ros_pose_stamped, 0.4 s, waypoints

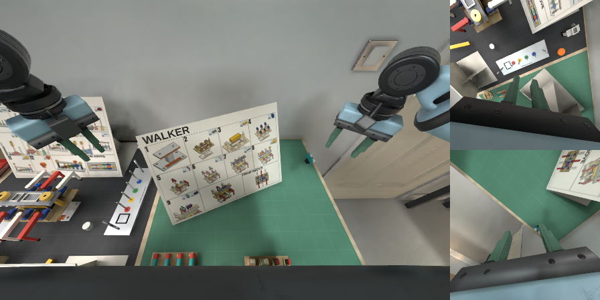R 479 -338 984, -1 0 -100, 57 82 -1, 56. L 431 327 1026, 0 -1 -100, 80 -60 1, 24. Base. Head 0 49. Camera 192 0 1306, 66 0 -76, 0 -100 0
right_pose: {position: {x: 0.4793, y: -0.3377, z: 0.9842}, orientation: {x: -0.301, y: -0.954, z: 0.003, w: 0.003}}
right_gripper: {position: 0.0563}
left_pose: {position: {x: 0.4310, y: 0.3273, z: 1.0256}, orientation: {x: 0.895, y: 0.445, z: 0.000, w: 0.004}}
left_gripper: {position: 0.0242}
base: {forward: 0.0000, left: 0.0000, turn_left: 0.000}
head: {pan: -0.002, tilt: 0.856}

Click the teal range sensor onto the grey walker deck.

right_pose: {position: {x: 0.5455, y: -0.3465, z: 0.9233}, orientation: {x: -0.570, y: -0.822, z: 0.004, w: -0.003}}
left_pose: {position: {x: 0.4311, y: 0.3273, z: 1.0256}, orientation: {x: 0.895, y: 0.445, z: 0.000, w: 0.004}}
